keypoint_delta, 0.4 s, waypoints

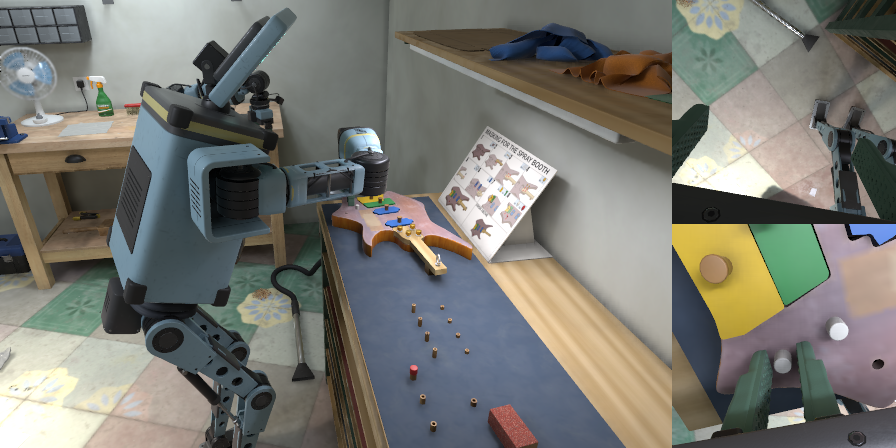R 38 645 1406, 0 100 0, 9 0 -100, 21. L -270 521 1661, 1 100 1, 49 0 -87, 110. Base. Camera 711, -1 46 89, 100 2 0

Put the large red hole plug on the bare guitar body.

R515468455500501505501501494 L500500500
